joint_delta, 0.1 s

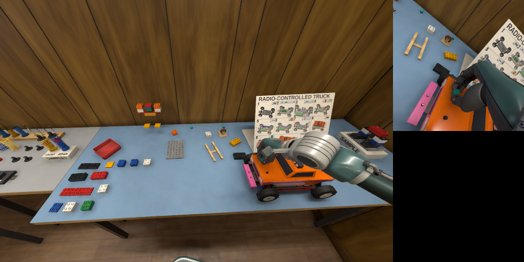R joints 73 69 -75 125 57 -64 47, 500 -183 955, 3 2 -100, 97 25 4, 9, tips 15 33 124, 24 57 125, 6 57 126, -11 43 56, -22 42 51. Torso joints 670. Base. Camera 134 13 1398, 72 16 -67, 21 -98 0

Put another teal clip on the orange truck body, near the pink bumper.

R500500500500500500500502t500499500i500501500m500501500r500500500l501499501 B500500500
